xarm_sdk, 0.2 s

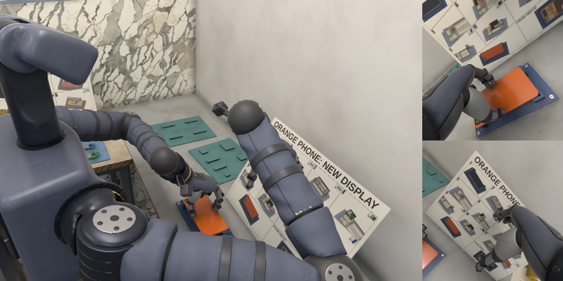R 474 -181 238, 0 0 -100, 100 0 0, 96, tips 15 -12 123, 21 106 124, 4 106 125, -13 107 122, -28 104 102. L 403 -32 50, 1 -1 -100, -97 25 -1, 50, tips 15 -14 124, 23 -79 126, 6 -79 125, -10 -40 66, -22 -39 59. Base. Camera -48 -591 749, 54 65 -54, 78 -63 2
right.set_servo_cartesian([474.2, -180.6, 238.0, 179.9, 0.0, 90.0])
right.set_gripper_position(850)
right.move_thumb(14.9, -12.0, 123.1)
right.move_index(21.1, 105.6, 124.2)
right.move_middle(3.9, 106.3, 125.3)
right.move_ring(-12.5, 106.7, 121.6)
right.move_little(-28.2, 104.4, 102.2)
left.set_servo_cartesian([402.9, -31.6, 49.5, -179.4, -0.5, -104.2])
left.set_gripper_position(440)
left.move_thumb(15.2, -14.5, 124.2)
left.move_index(23.4, -78.9, 125.6)
left.move_middle(6.2, -79.4, 125.0)
left.move_ring(-9.6, -40.4, 66.3)
left.move_little(-21.6, -39.0, 59.4)
base.move(0.0, 0.0, 0.0)

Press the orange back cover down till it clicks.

right.set_servo_cartesian([475.8, -180.9, 237.2, 180.0, 0.0, 90.0])
left.set_servo_cartesian([402.5, -30.5, 34.7, -180.0, -0.2, -104.2])
left.set_gripper_position(449)
left.move_thumb(15.3, -13.7, 124.2)
left.move_index(23.3, -79.1, 125.9)
left.move_middle(6.2, -79.0, 125.6)
left.move_ring(-9.6, -40.4, 66.5)
left.move_little(-21.1, -39.3, 58.7)
base.move(0.1, 0.0, 0.0)
